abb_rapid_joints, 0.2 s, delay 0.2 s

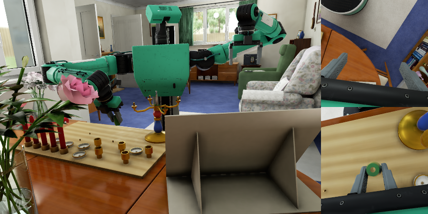R joints 87 43 -91 101 114 -94 78, 498 -173 123, -44 15 -89, 32 95 0, 29. L joints 11 109 17 126 122 -101 40, 352 406 343, 0 0 -100, 0 100 0, 110. Torso joints 474. Base. Camera 1427 133 427, -96 -11 -26, -10 99 -5
T_ROB_R: MoveAbsJ [87.4,43.1,-91.0,101.4,114.4,-93.9,77.6], vmax, fine, tool0;
T_ROB_R: g_MoveTo 29.0;
T_ROB_L: MoveAbsJ [11.2,108.6,17.2,126.3,122.3,-100.7,40.5], vmax, fine, tool0;
T_ROB_L: g_MoveTo 110.0;
Set_torso [473.7];
Set_base [0.0,0.0,0.0];

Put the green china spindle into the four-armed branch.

T_ROB_R: MoveAbsJ [93.5,38.5,-86.2,100.7,121.6,-98.8,84.8], vmax, fine, tool0;
T_ROB_R: g_MoveTo 16.7;
T_ROB_L: MoveAbsJ [11.2,108.7,17.3,126.2,122.4,-100.8,40.4], vmax, fine, tool0;
